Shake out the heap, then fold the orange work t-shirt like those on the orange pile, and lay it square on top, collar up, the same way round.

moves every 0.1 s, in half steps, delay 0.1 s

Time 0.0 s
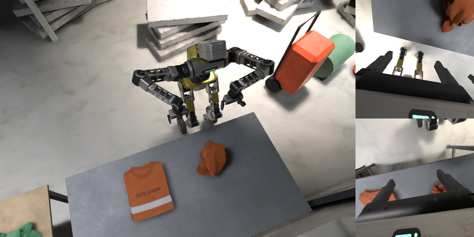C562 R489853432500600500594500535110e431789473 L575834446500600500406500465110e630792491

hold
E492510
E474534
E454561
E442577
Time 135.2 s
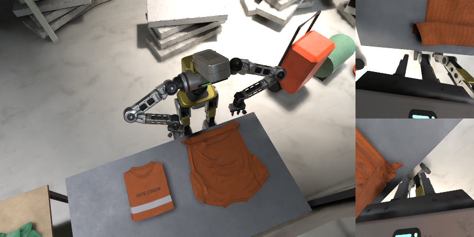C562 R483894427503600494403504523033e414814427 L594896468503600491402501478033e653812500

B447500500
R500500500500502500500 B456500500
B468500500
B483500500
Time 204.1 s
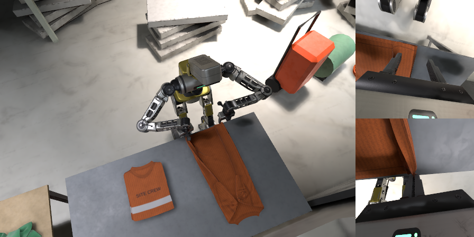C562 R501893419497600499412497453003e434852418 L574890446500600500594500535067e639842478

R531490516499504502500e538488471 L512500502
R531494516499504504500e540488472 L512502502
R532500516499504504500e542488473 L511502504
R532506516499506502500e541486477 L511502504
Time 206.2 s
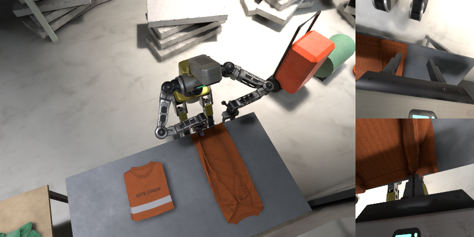C562 R524904430491600497407491465003e460850407 L581892448500600500594500535067e643842485

hold
hold
hold
hold
R500500500500500500519
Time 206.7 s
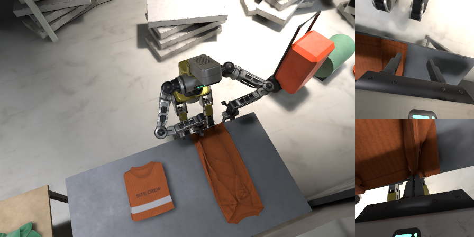C562 R524905430493600497407492465003e460851407 L581892448500600500594500535067e643842485

hold
hold
hold
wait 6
R502490501 L497500497501500498460
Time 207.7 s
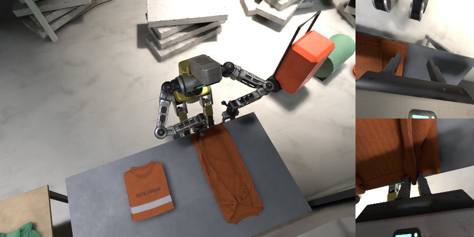C562 R524905430493600497407492465022e460851407 L581892448500600500594500535067e643842485

R504478501501500498500 L494502493501500498460
R504468500501498496500 L487504484500500500461
R501464496502500494500 L479506477
R497470486502500494500 L472510471498500499500
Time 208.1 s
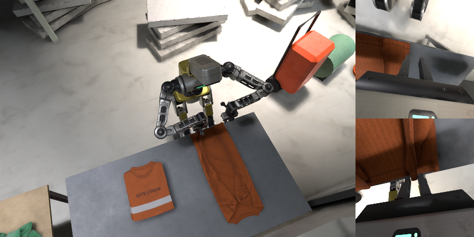C562 R525899430496600498407495465022e459848406 L578893445500600501594500535022e640843481

R491482473503500492500 L471512468
R486492463 L477516470
R483500460503500497500 L484518473
R483508460 L491518478
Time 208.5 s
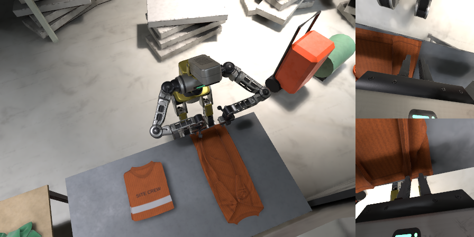C562 R522896423500600500406500465022e452845407 L573897439501600500594499535022e636845474

R480514463 L493516485
R483516472 L495512490
R488512481 L498508495
R493506489 L501504498
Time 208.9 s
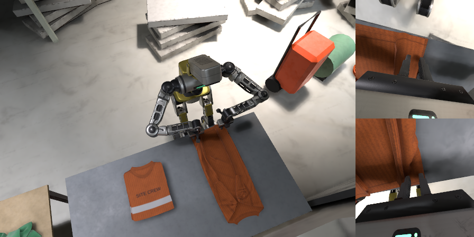C562 R518899416500600500407500465022e447845409 L572899436501600500594499535022e634847472

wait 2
L500500500
R500502500
R502506501 L500506500
R502510501 L500512500
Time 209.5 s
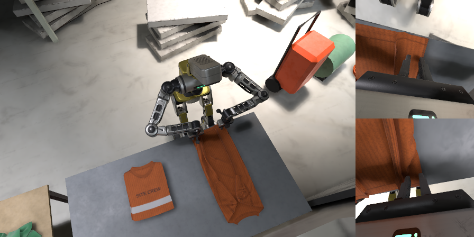C562 R518900416500600500406500465022e446845409 L572900436501600500594499535022e634847473

R500516500 L500516500
R500522500498500499500 L498520499
R500520500 L498518499501500503500
R500514500 L500514500
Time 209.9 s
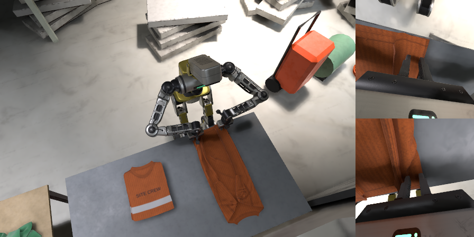C562 R518904416500600500406500465022e446847409 L572904436500600500594500535022e634849473

hold
R499502502
hold
R500500500
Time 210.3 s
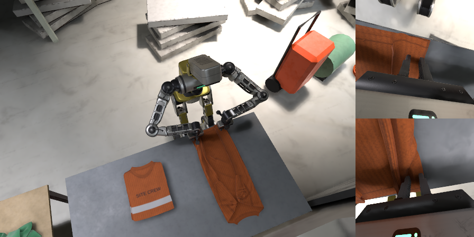C562 R518905416500600500406500465022e446847410 L572905436500600500594500535022e634849473

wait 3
R500502500 L500502500
hold
hold
L500502500
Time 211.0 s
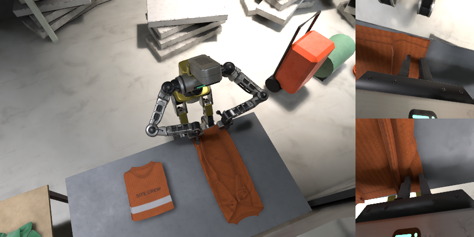C562 R518905416500600500406500465022e446848410 L572905436500600500594500535022e634849474

R500502500
L500502500
L500502500
hold
hold
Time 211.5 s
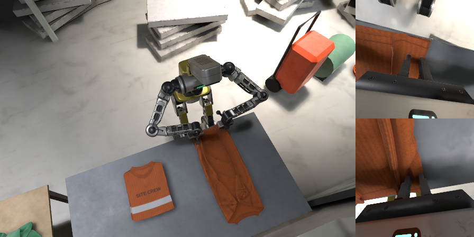C562 R518905416500600500406500465022e446848410 L572905436500600500594500535022e634849474

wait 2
R500502500 L500502500
R500504500
R500504500 L500504500
R500504500 L500504500
R500504500500502500500 L500504500
